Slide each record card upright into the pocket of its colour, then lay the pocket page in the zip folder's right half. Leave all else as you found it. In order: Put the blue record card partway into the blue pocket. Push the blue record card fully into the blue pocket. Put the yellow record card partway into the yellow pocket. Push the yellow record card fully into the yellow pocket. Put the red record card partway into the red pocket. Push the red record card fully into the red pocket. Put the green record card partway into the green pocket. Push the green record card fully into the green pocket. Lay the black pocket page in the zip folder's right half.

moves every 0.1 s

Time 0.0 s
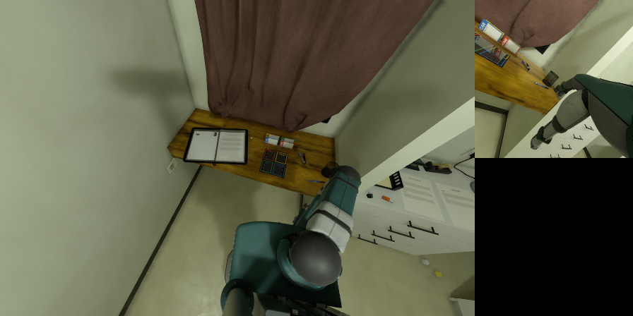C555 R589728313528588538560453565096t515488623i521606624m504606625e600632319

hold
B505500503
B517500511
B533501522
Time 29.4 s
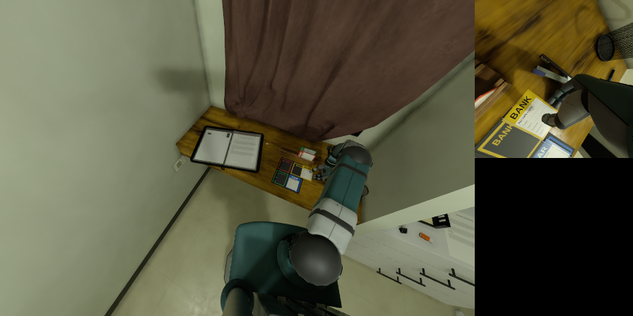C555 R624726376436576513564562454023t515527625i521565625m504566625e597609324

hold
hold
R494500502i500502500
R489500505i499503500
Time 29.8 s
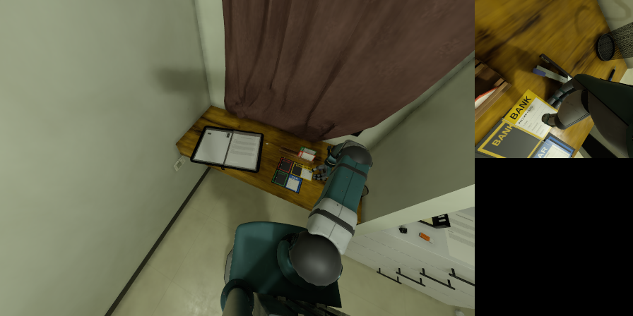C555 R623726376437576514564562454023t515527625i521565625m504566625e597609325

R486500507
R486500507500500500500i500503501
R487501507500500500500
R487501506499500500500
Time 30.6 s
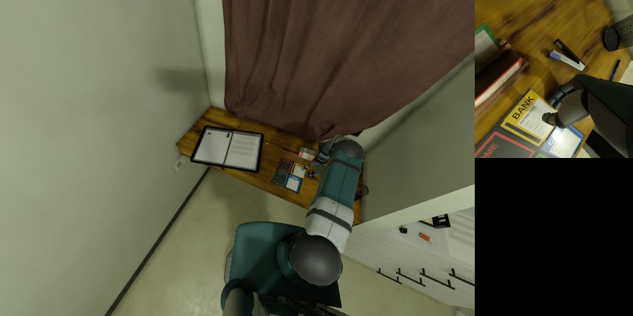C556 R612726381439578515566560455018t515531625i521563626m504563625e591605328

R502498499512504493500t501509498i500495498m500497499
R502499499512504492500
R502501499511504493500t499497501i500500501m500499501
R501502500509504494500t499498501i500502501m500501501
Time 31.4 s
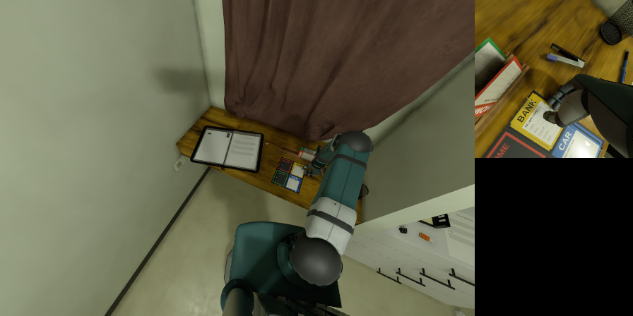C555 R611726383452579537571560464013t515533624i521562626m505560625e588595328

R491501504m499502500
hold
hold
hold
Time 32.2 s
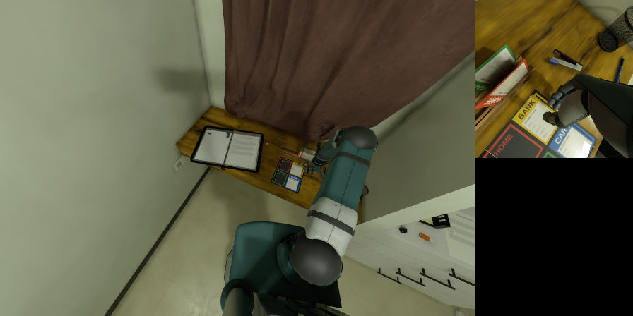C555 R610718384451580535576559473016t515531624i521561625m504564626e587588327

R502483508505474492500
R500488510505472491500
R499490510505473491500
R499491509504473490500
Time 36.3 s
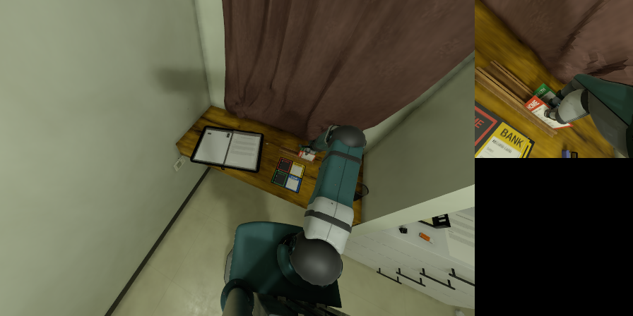C556 R615711408498600498545503589000t515538624i521550625m505552624e582591330

R496478491499504504500
R492479483499509507500
R485488479499515511500
R480498480498520515500
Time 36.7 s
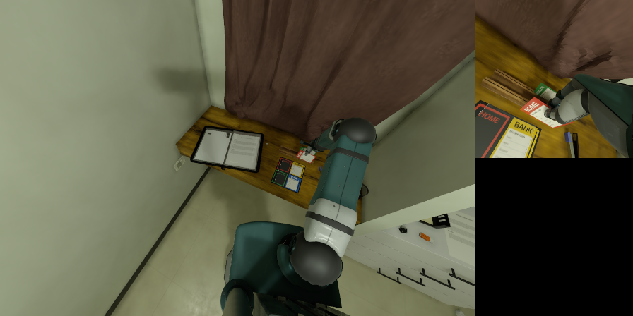C555 R610704401484599498558511581000t515538624i521549625m505552625e581581327

R477505489497522517500
R476507499496522516500
R476508503496523516500
R475508504495523515500
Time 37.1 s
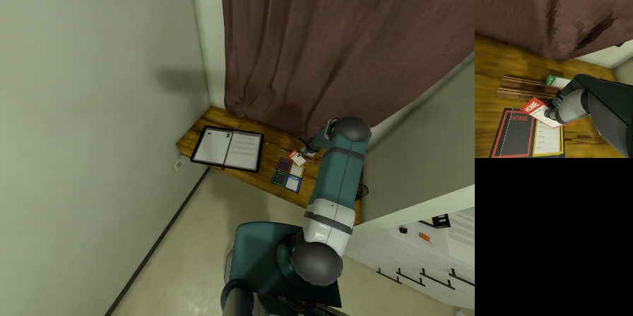C556 R599707400461592502577531556000t515538624i521549625m505552625e578581328

R475508503494524514500
R474509503494524513500
R474508504494525512500
R472508504493525511500
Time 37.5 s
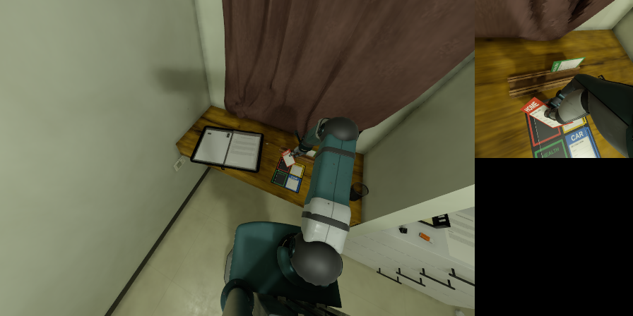C556 R587710402447584511584550522000t515538624i521549625m505552625e574584331

R472508504492525510500
R472509503492525508500
R472509503491525507500
R473507503491524506500
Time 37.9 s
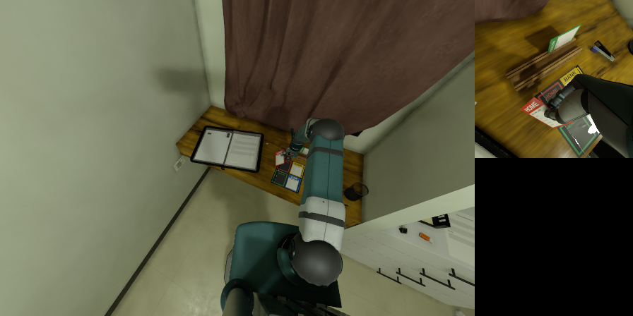C556 R575714404443580522578560484000t515538624i521549625m505552625e567589335

R477506503492520504500
R483504502494515502500
R491502501497508501500
hold
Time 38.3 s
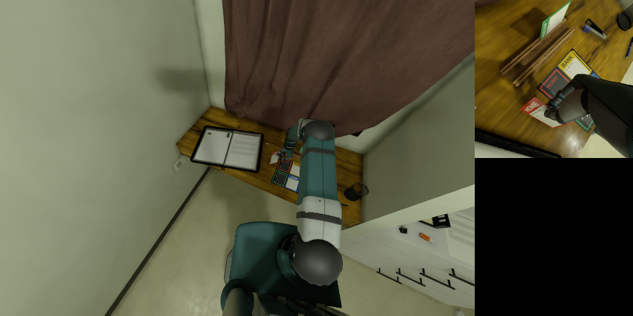C556 R569715404446580526572560466000t515538624i521549625m505552625e563592337

hold
R501500500500500500500
hold
R500502500498502500500
R500503500496504501500
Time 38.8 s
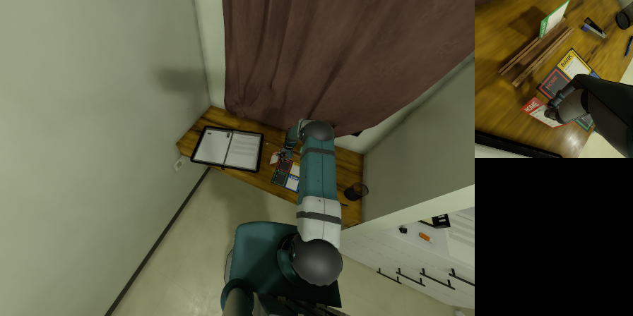C555 R569716404446580526571560463000t515538624i521549625m505552625e563593337

R501505501495505501500
R501506501495505501500
R501506500496504501500
R500506500498503500500t502507498i500502500
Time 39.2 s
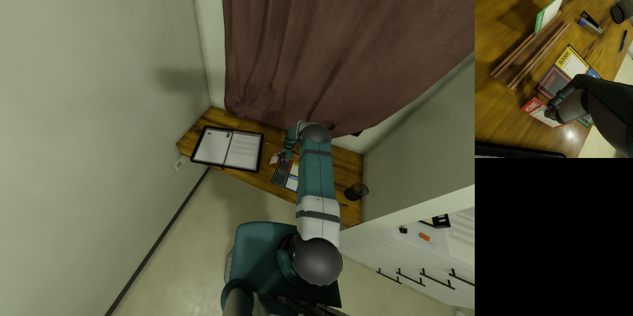C556 R569718405447581524568558455000t515538624i521549625m505552625e563598338

Rt501502499i500500501m500499499
Rt500499500i500501500m500501500
Rt500497500i500502500m500503500
Rt500495500i500504501m500506500
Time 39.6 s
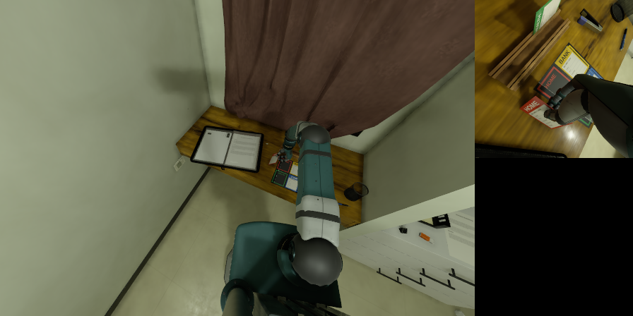C555 R569719405447581524568558454002t515536624i521552626m505554624e563599338

Rt500492500i500513501m500508501
Rt500497500i500511500m500505501
Ri500506499
R501500500i500501499m500501500
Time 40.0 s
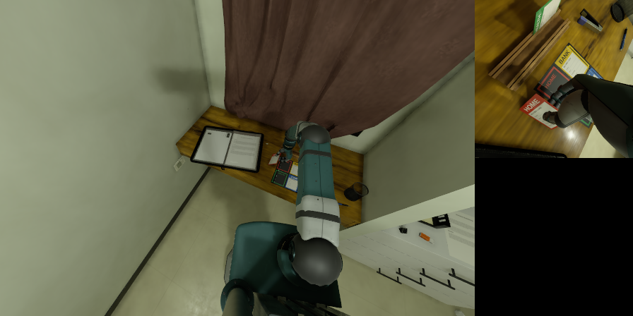C556 R569719405447581524568558455014t515532624i521562626m505560625e563599338

R502503499501498500500
R503505498503497500500t500498500i500502500m500503500
R502506498504496499500
R501505499504495499500t500495500i500505500m500505500
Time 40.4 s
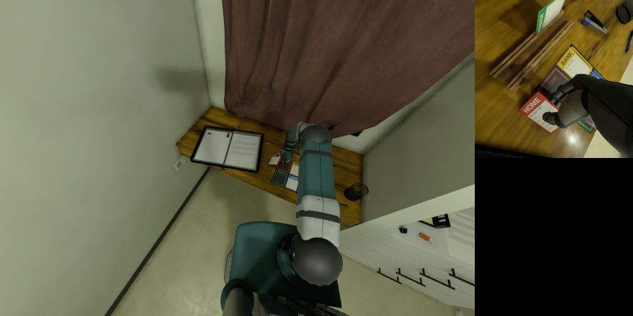C555 R570721404446580525570559460018t515530624i521563625m505563625e564599338

R500505499504496499500
R499505500503497499500t500495500i500505500m500505500
R499505500502498500500
R500505500
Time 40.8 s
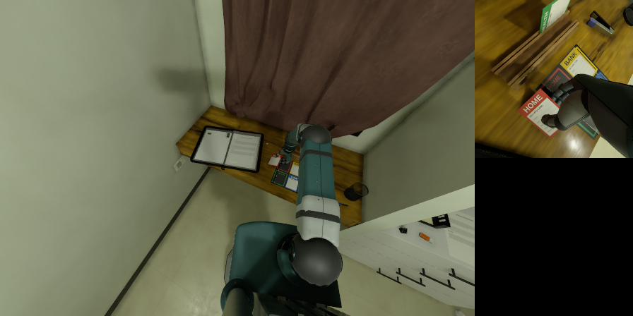C556 R570723404446580526572560466028t515526624i521569625m505568625e564599338

R504503498500501500500
R509501496500502500500
R515499493500503500500
R518498491500504500500
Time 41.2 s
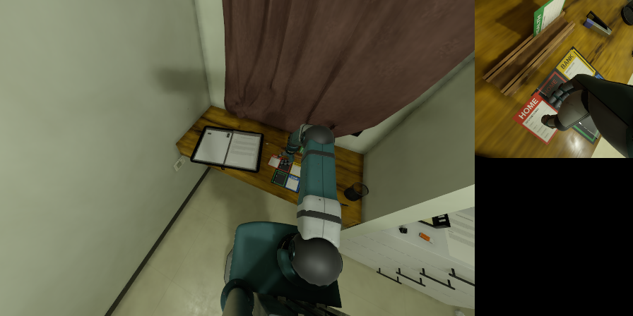C556 R575723402447580528571560463029t515525624i521569625m505569625e566598338

R513499494
R505499498
hold
hold
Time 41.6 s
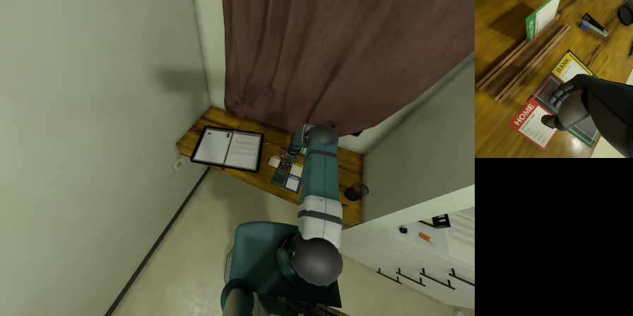C556 R577723401447580529570560462029t515525624i521569625m505569625e568597337

R499490500500497500500t500502500i500499500
R498482501501492500500t500501500m500499500
R497486502502483499500
R496494504503475499500i500499500
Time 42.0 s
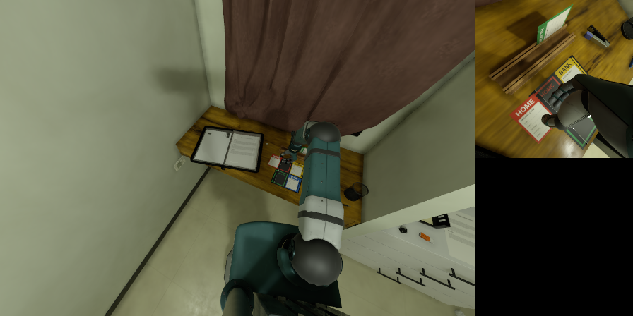C555 R576718401443580520576560477027t515526624i521568625m505568625e568593336

R495499505503472498500
R494500505503471498500
R493500504502471498500
R493500504502471497500
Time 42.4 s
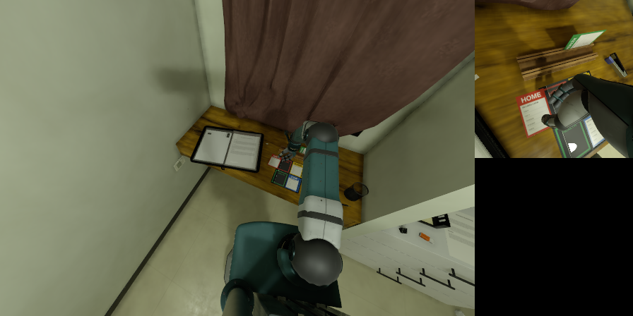C555 R573718402442581498580558513027t515526624i521567625m505568625e567594337

R493500504503471497500
R493500504503471497500
R493500504503471496500
R492500504502471496500
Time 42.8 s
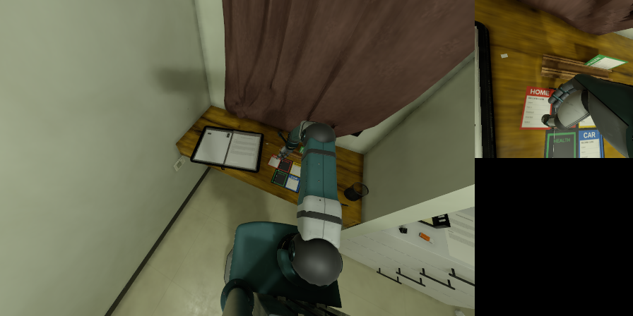C555 R571718403451584478569553549026t515526624i521567625m505568625e565595337

R492500504502471496500
R492500503502471496500
R492499503503471495500
R491500503503471495500
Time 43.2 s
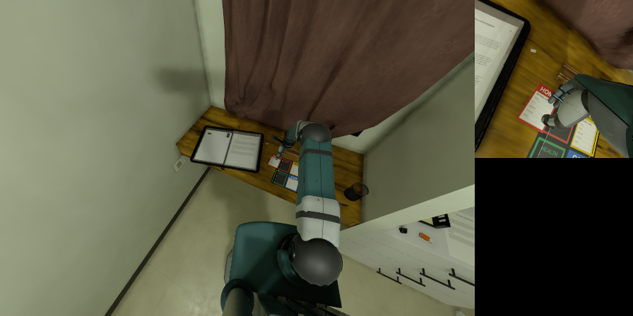C556 R568718404470588463545547576026t515526624i521567625m505568625e563596338

R491500502502472495500
R491500502502471495500
R491500502502471494500
R492500502502472494500
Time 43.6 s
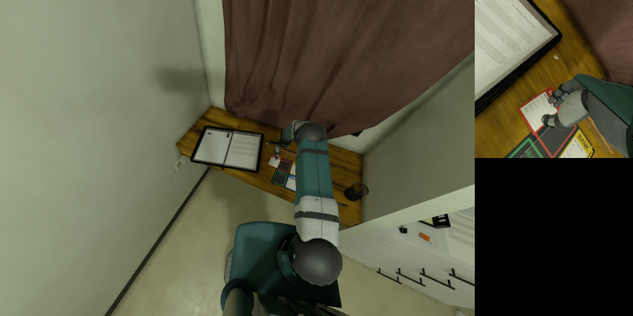C556 R565718405495591458512542590026t515526624i521567625m505568625e559596338

R492500501502472494500
R491500501503471494500
R491500501503471493500
R491500501502472493500
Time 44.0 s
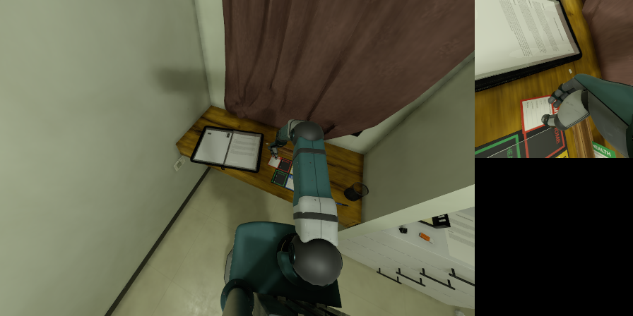C555 R563718406521591465477539589026t515526624i521567625m505568625e556595339

R491500500502472493500
R492501500502472493500
R492501499502472492500
R492501500503472492500
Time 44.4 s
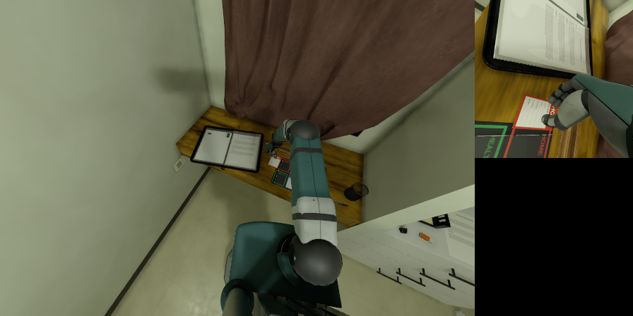C556 R560719406543589482446541574026t515526624i521567625m505568625e552593339

R492501500503473492500
R493502499502474492500
R495509499502480493500
R497516500501487496500
